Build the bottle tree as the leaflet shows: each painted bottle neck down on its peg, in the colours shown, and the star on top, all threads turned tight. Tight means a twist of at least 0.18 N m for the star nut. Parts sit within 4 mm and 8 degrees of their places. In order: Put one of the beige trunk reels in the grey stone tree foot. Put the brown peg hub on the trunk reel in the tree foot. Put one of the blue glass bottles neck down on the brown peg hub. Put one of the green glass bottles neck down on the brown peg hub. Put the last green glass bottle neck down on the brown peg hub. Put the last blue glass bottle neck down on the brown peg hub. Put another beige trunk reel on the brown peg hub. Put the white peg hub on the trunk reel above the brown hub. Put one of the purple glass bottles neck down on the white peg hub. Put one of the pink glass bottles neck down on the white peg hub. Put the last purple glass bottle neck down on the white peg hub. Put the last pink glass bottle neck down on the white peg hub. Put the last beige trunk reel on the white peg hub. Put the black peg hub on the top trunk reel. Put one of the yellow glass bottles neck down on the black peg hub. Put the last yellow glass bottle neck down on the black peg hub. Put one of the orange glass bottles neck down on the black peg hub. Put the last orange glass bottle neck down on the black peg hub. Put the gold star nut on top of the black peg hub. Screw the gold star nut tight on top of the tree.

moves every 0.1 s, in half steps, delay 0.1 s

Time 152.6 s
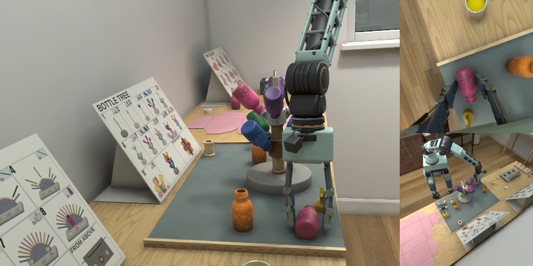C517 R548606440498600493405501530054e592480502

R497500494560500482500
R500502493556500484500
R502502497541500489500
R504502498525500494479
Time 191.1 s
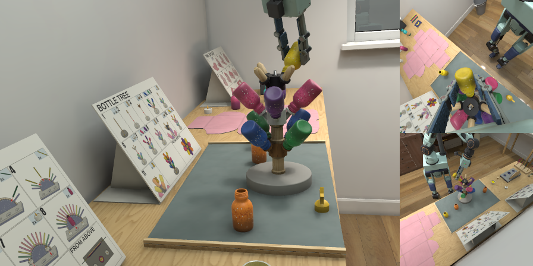C517 R559531513522588541569516429043e627444482

hold
hold
hold
hold
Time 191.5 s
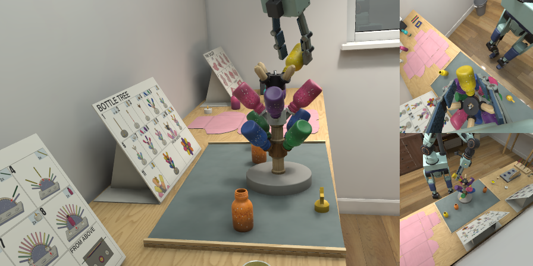C517 R558530512523588542569516429060e627445481

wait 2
R497486494
R487470490
R464456495497500501500
R442456508496498500500
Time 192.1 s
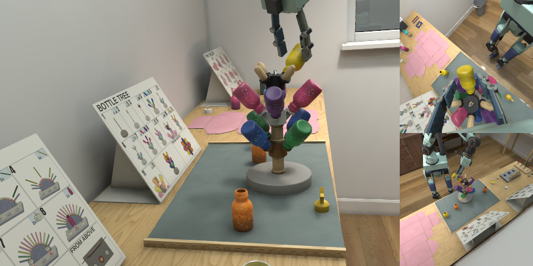C517 R557527511523588542569516429060e627445481

R430478535497494498500
R434508561498492496500
R450542584500492493500
R468568597503490490500
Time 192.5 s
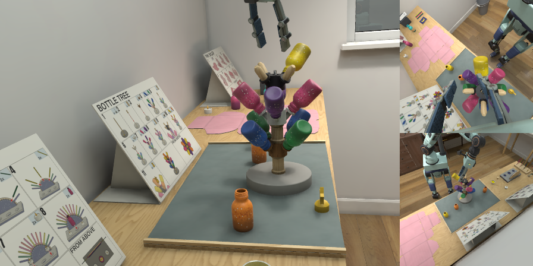C517 R544522518523589540571513431060e615453484

R480584597503488490500
R487588592502490492500
R491592590502490492500
R492596588502490492500
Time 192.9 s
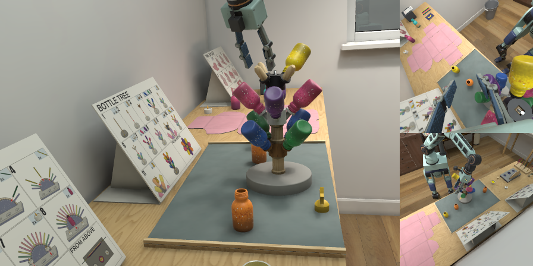C517 R539539538527586543577508436060e604462491

R491596583502492492500
R492598581504492493500
R493600582504492493500
R494600580502492492500
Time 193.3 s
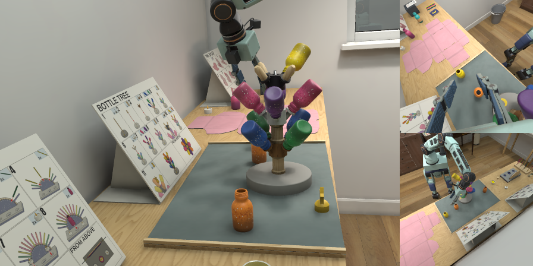C517 R537559556530584546581503441060e595474499

R498598571501494494500
R502588555501494498500
R506566534
R506542517502498501500
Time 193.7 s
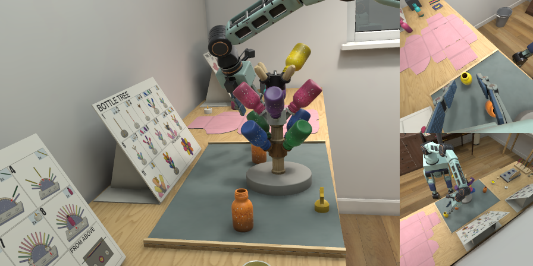C517 R536580571533582548583499445060e589489507

R501518505
hold
R500500500
hold
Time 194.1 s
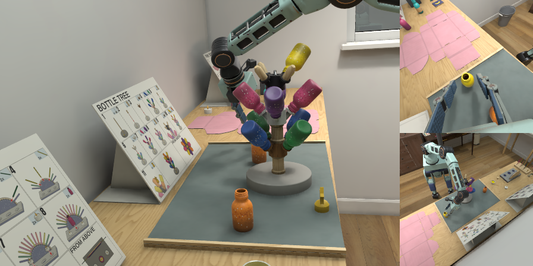C517 R537586574532581549584500445060e588492508

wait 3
R501510503
R504522505
R507542511
R510556515
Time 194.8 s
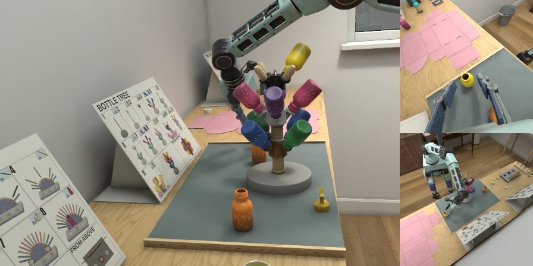C517 R538588574532581549584500445060e587493508

R510556515
R507546511
R505532508
R501520505500500500473
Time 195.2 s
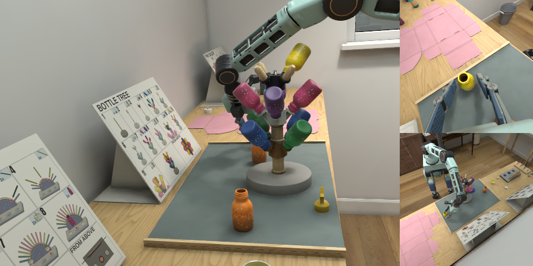C517 R540600577532581549584499445060e586499510

R502512504
hold
hold
R500500500
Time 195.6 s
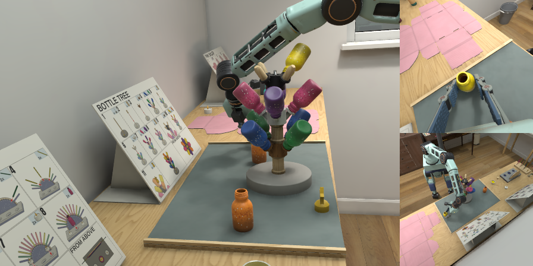C517 R540603578532581549584499445043e586502510

hold
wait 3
R500484500499500502500
R501468498500500504500
R505456496498506520500
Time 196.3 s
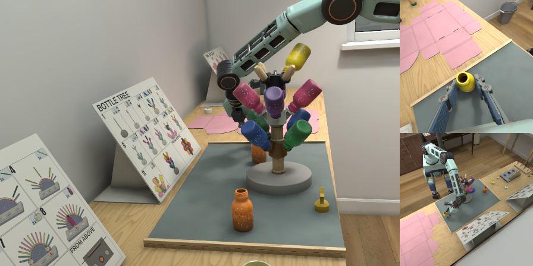C517 R540602578532581548584499445042e586500510

R510456492495514536500
R516470489490522552500
R521490484486528564500
R520502482480532569500
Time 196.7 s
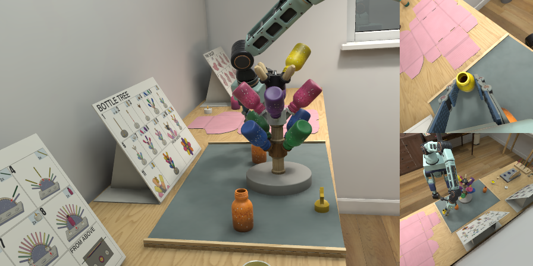C517 R542594576514589543576518437042e592480508

R522504483475532569500
R520506486475528562500
R517508487476524553500
R513510489475520546500
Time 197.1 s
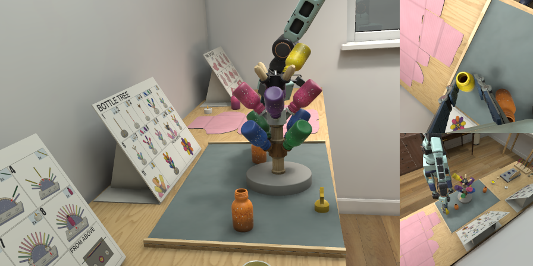C517 R547595572475592530544538419042e606461517

R512508491477516540500
R510508492476514537500
R509510489473514538500e583532639
R511514490469514540500
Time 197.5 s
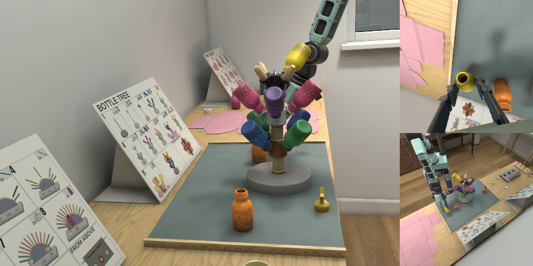C517 R550597570451585520520534408042e621459544

R510516487467514543500
R510522487464514546500
R510530487461514547500
R506532494472508535500
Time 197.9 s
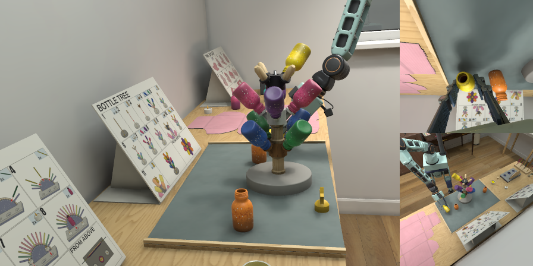C517 R552601566429570509501514401042e642475574

R502534497487504518500
R499526497494500506500
Re502514504
hold
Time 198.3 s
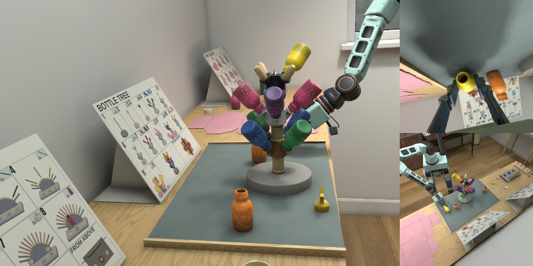C517 R553607565418558504495501400042e656496587

hold
hold
hold
hold
R500500500500500500511
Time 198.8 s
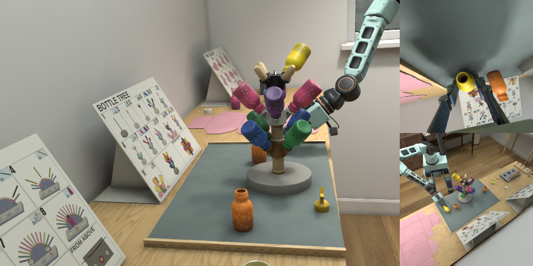C517 R553607565419558504496500400042e655495587

R500498500
R500496500500500493500
R500498500500500481500
R498502499499500467500
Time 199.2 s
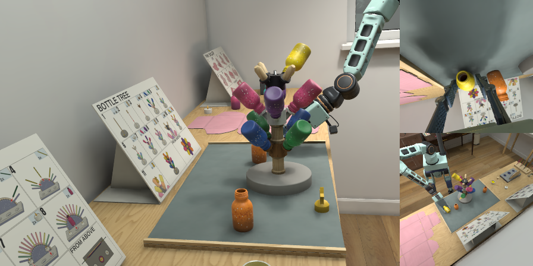C517 R553607565421561504496500400053e654493586

R497500501498500452500
R495496501498500445500
R494494499497500442500
R493494500498500441500
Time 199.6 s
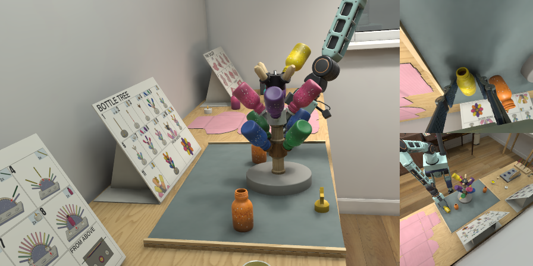C517 R553607566446584502496500400054e636474571

R493494500499502443500
R491494499500502442500e394510381
R492496502498500436500
R495500504500500437500
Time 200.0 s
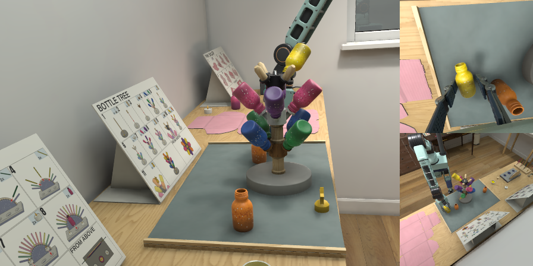C517 R552606566487599499496499400054e612467543

R496502502501500440500
R496502502499500446500
R496502502501500452500
R499504502501500463500
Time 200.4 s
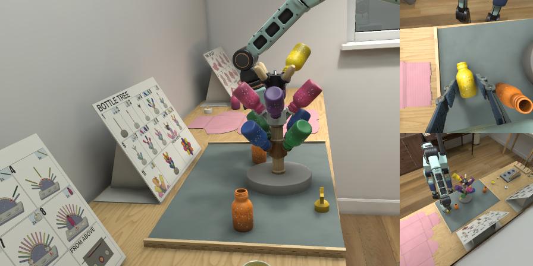C517 R550605567528596498495499400054e596486534

R502504501500498477479
R503504502500500488500
R503506502
hold
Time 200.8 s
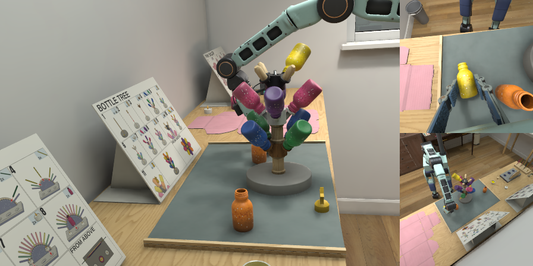C517 R550606567543590498495500400043e591503534

R502502501
R500490500500498500500
R498472499497496501500
R488440488491486504500
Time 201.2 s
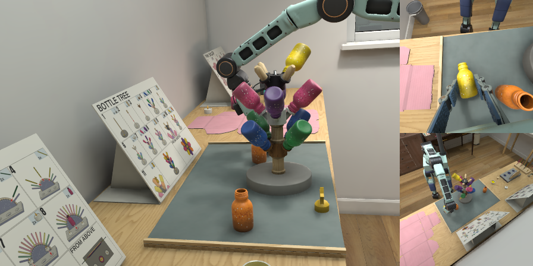C517 R550604567543590498496499400043e591502534

R478418478481472505500
R469404463473462510500
R461402452471460513500
R458402441474468517500
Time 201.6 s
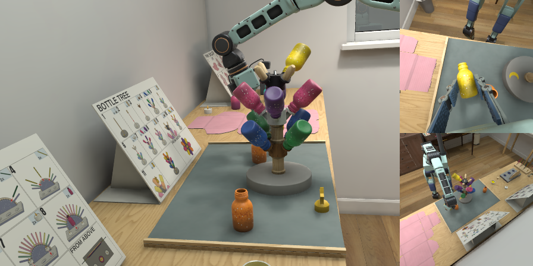C517 R544586561538592493519485403043e593493533

R457406435478478517500
R459408432481484517500
R457410431484490519500
R457408428486490520500
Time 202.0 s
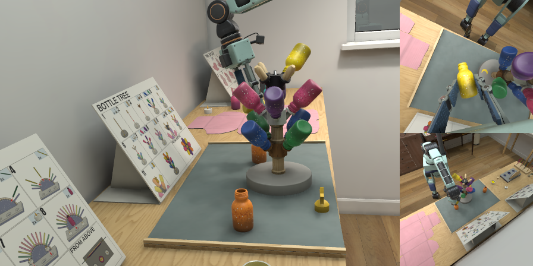C517 R535566546527595484537474411043e597481530

R460410430485490521500
R458410426484488523500
R461414424485488526500e526456492
R464416419485488529500
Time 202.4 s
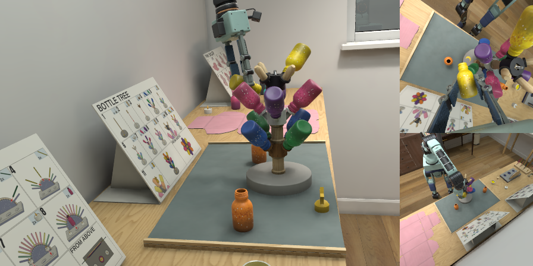C517 R526546531513596476549473417043e601471526

R468416416484488530500
R477422412486490531500
R484428409486492531500
R495430406487494530500
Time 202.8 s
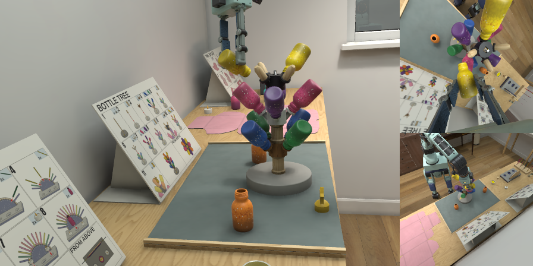C517 R520529512493594466561477424043e609459523

R502436410488496528500
R514458429490496522500
R522480450490496517500
R524504479494498510500
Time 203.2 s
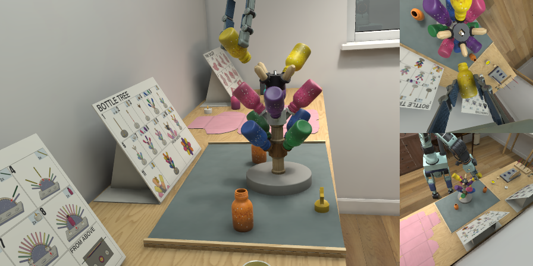C517 R521518494477588459568484428043e622446518

R522518499
R511516504
R502506504
hold
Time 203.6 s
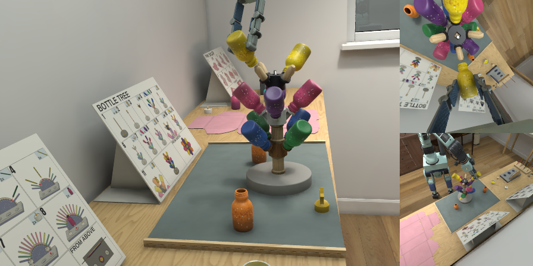C517 R524520493474586457569485429043e628443518

hold
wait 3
R505506503
R510514506503500499500
R515518509
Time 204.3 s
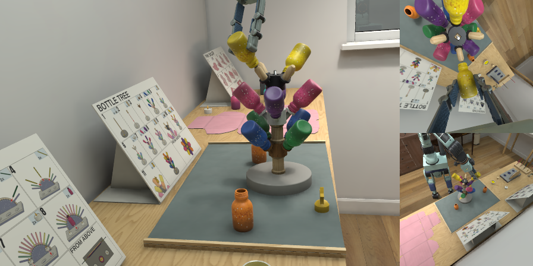C517 R525521493475587457569485429043e628443518

R515522509
R516526512
R518528513
R517524510
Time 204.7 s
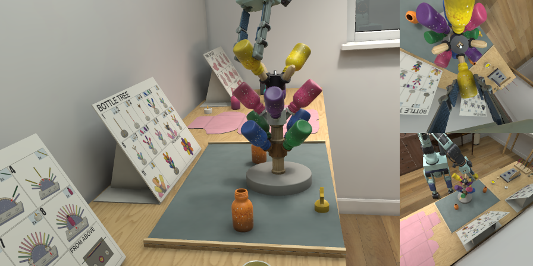C517 R529527495475587458569485429043e630442518

R514518508
R507510504
hold
hold
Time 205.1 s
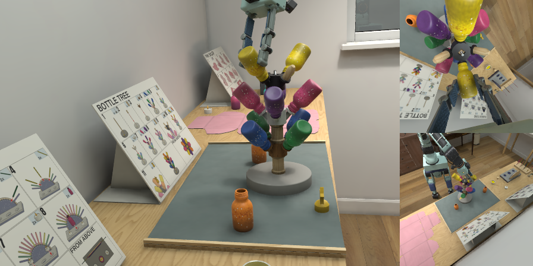C517 R531530497475587458569485429043e631441519

hold
R500498500500500500517
hold
R502498501
hold
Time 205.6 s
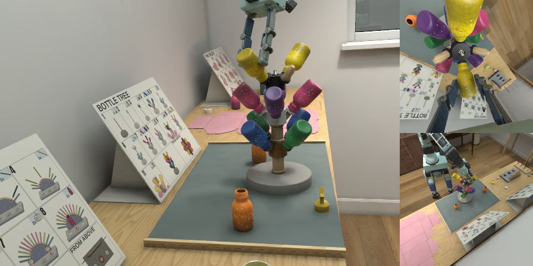C517 R531530497475587458569485429052e631441519

hold
hold
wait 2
R503488506
R507478516
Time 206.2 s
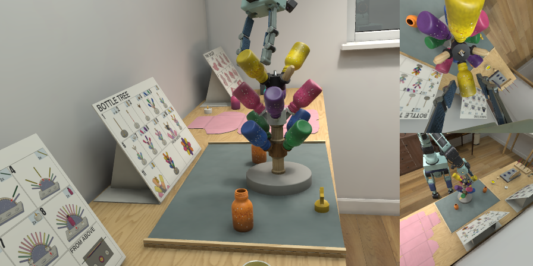C517 R531530497475587458569485429060e632441519

R515474541496496502500
R520482565494490503500
R522504589491486504500
R521530598489482507500
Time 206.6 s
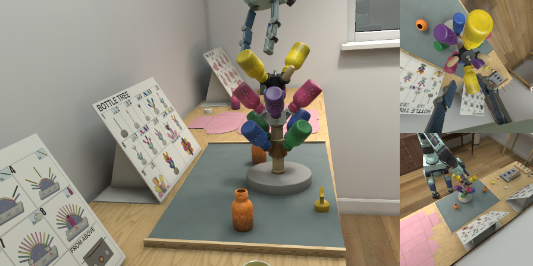C517 R535525508475585454572485433060e634440522

R519546602488480509500
R518552603488480509500e483544583
R515558597488482512500
R513568591487482513500
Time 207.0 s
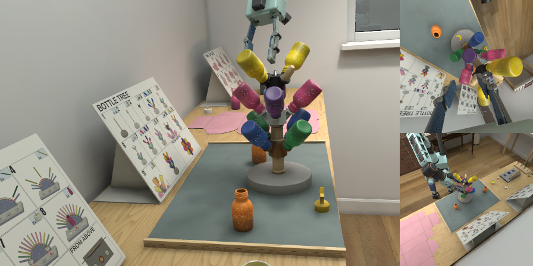C517 R539535530477579443582484445060e632447537

R511578581487484513500
R507588574486484515500
R506594561488486516500
R505602554488486516500
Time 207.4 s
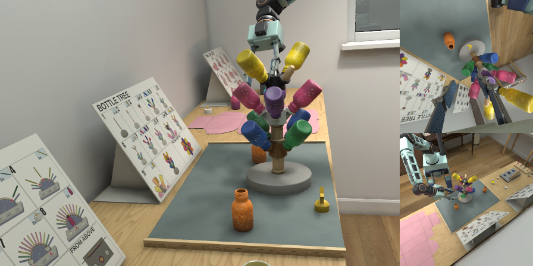C517 R541553547477570432590489458060e627462555

R503604546487488518500
R500608539487490518500
R498600522492492514500
R497590505495494509500
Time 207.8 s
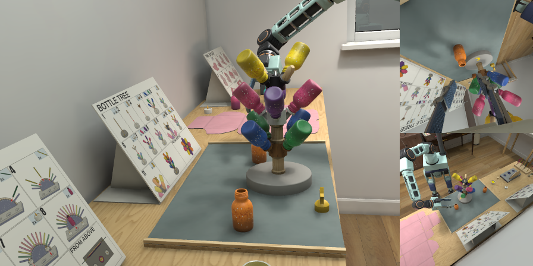C517 R542576556476560423595497468060e623486569

R495562492499498506500
R494538490
R498514492
R499504497
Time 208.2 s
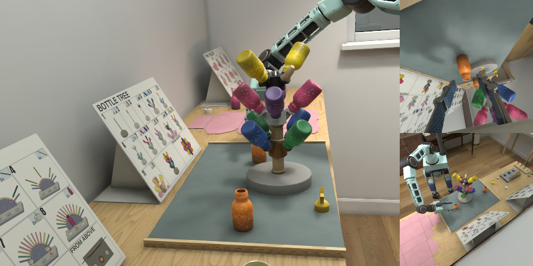C517 R541588555475557422595500470060e620498572

hold
hold
hold
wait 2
R499510495
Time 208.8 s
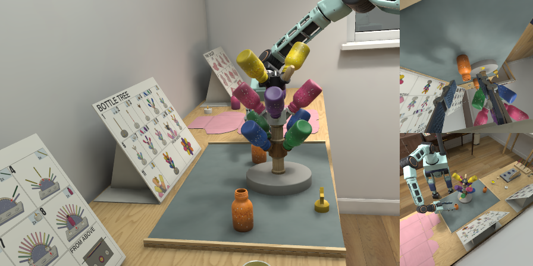C517 R541588555475558422595500469060e620498572

R495522488
R492542479
R490554473
R493554473
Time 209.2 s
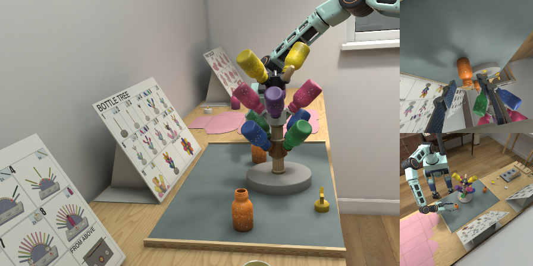C517 R540594551475558422595500470060e619501571

R493546477500500500500
R496534484
R496522491500500500473
R498510496
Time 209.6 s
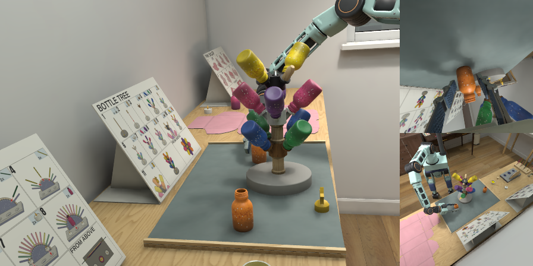C517 R538603547475557422595500470060e616507571

R499504497
R501502498
hold
hold
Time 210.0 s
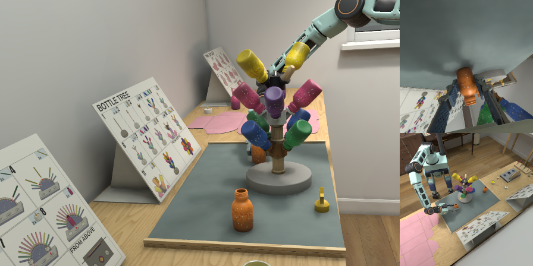C517 R538604547475557422595500470043e616508570

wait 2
R501486498
R501470498503498502500
R503456502519492516500e524432503
R508454502535484532500
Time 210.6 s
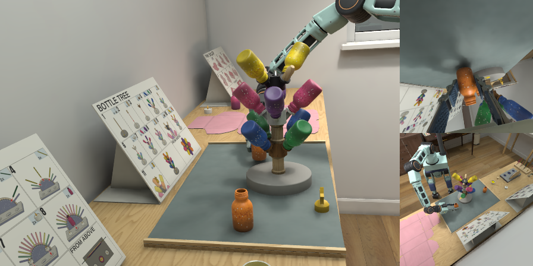C517 R538600546475559423596503471043e617505570

R513468501554472546500
R517488499571460553500
R517500499581452555500
R519504500584448550500
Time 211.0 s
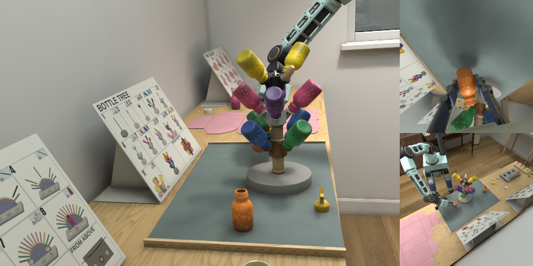C517 R541595546466578447590543505043e625482569

R519510500587446542500
R519514500586446535500
R517518499587446526500
R514520499585450518500
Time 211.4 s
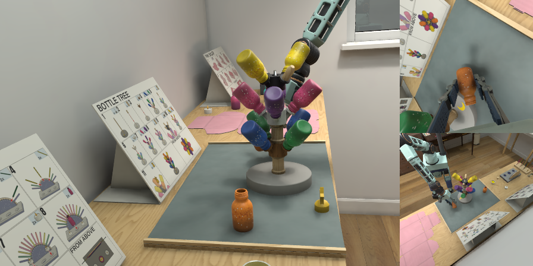C517 R546597546454587485560543567043e630466560

R513526498577454511500
R509530501564464505500
R505534503540480503500
R502532504519494500500
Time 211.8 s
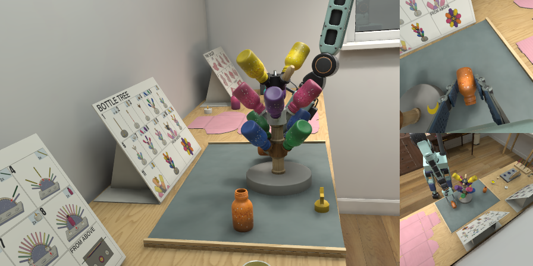C517 R548603545446583514531504595043e615461537

R501520505
hold
R500502500
hold
hold
